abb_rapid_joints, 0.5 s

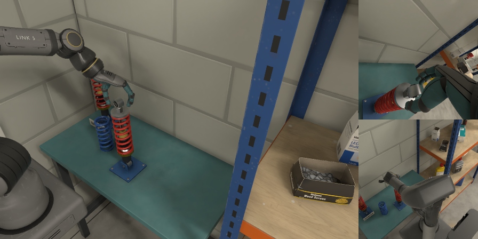R joints 60 -24 63 122 -13 50 67, 413 -8 306, 0 0 -100, 56 -83 0, 50, tips 10 9 104, 18 72 105, 4 72 106. Torso joints 519. Base. Camera -42 -564 785, 64 46 -62, 59 -81 1
MoveAbsJ [60.3,-24.2,63.2,122.0,-12.8,50.4,66.9], vmax, fine, tool0;
g_MoveTo 50.1;
Set_thumb [10.2,9.5,104.5];
Set_index [18.4,72.0,104.9];
Set_middle [4.0,72.4,105.7];
Set_torso [519.4];
Set_base [0.0,0.0,0.0];

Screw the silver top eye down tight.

MoveAbsJ [57.4,-25.3,58.7,119.1,-11.3,54.6,63.4], vmax, fine, tool0;
g_MoveTo 69.8;
Set_thumb [12.6,-1.3,104.4];
Set_index [17.9,79.8,105.2];
Set_middle [3.7,80.3,105.3];
Set_base [0.1,0.1,0.0];
